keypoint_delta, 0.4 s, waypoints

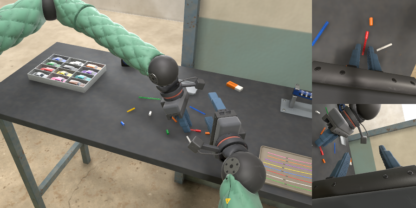R 142 493 601, -17 -1 98, 1 -100 -1, 70. L 98 646 705, 38 92 -11, -27 0 -96, 17. Camera 662, 0 62 78, 100 0 0

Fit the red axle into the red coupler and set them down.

R500500500 L499464501498501493502501507
